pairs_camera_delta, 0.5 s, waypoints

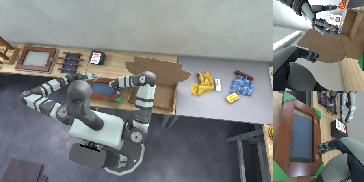R -165 -9 1301, 16 45 88, -65 -61 44, 81, tips 12 -10 103, 20 89 104, 5 89 106, -8 34 55. L -316 -110 1340, 56 -15 81, -82 5 57, 81, tips 13 10 103, 20 -89 104, 5 -90 105, -9 -34 56. Base. Camera 1397, -4 -38 -92

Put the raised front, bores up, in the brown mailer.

R: position x=-10 y=-15 z=+65 rotation rx=+0.4 ry=-23.0 rz=-27.7 thumb thumb_x=+0 thumb_y=+0 thumb_z=+0 index index_x=+0 index_y=+0 index_z=+1 middle middle_x=+0 middle_y=+0 middle_z=+0 ring ring_x=+0 ring_y=+0 ring_z=-1 | L: position x=-85 y=+34 z=+66 rotation rx=-19.5 ry=-21.1 rz=+16.4 thumb thumb_x=+0 thumb_y=+0 thumb_z=+0 index index_x=+0 index_y=+0 index_z=+0 middle middle_x=+0 middle_y=+0 middle_z=+0 ring ring_x=+0 ring_y=+0 ring_z=+0 | base forward=+0 left=+0 turn_left=+0.0
